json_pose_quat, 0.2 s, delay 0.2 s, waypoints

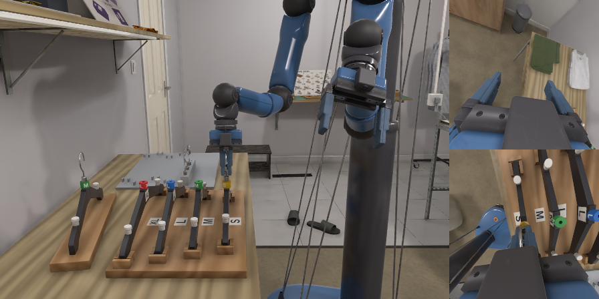R 454 103 183, 6 19 -98, 96 -29 0, 8. L 334 539 378, 40 51 -77, 91 -31 27, 94. Base. Camera 731 1122 528, -25 -93 -25, -96 26 -2
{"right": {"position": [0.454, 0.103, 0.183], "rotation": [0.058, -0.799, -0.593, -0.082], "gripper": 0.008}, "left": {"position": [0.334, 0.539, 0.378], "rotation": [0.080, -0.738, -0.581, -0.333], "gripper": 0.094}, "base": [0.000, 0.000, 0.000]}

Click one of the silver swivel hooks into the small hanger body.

{"right": {"position": [0.454, 0.103, 0.166], "rotation": [0.058, -0.799, -0.593, -0.079], "gripper": 0.000}, "left": {"position": [0.335, 0.538, 0.377], "rotation": [0.080, -0.739, -0.581, -0.332]}}
